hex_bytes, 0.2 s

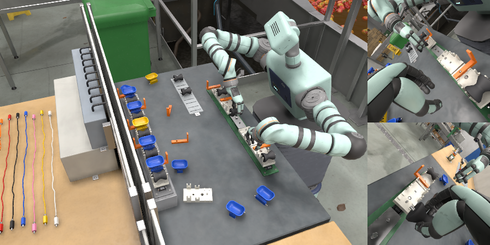R 213 930 1074, 0 100 0, 35 1 -94, 20, tips 13 22 104, 18 54 105, 4 55 105. L 253 912 849, 4 100 2, 35 0 -94, 22, tips 13 -22 104, 17 -57 105, 3 -57 105. Base. Camera 1904, -1 68 73, 100 2 0

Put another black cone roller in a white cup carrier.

896A337C1800800800EE4800800800800800800800800800800800800800800800B86800800800800800800800800800800800800
